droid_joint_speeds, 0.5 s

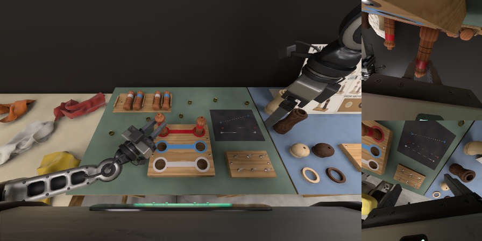R joints 84 74 -73 126 95 -99 12, 339 -292 212, 0 0 -100, 65 -76 0, 110. L joints 12 57 -70 126 -83 -35 -64, 363 80 113, 79 -61 0, 61 79 0, 27. Torso joints 473. Base. Head 0 55. Camera 112 0 485, 57 0 -82, 0 -100 0

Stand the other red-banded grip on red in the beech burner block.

[0.00, 0.00, 0.00, 0.00, 0.00, 0.00, 0.00, 0.00, -0.02, -0.06, -0.03, -0.14, -0.18, -0.02, 0.16, 0.55, 0.000, 0.000, 0.000, 0.000, 0.00, 0.00]
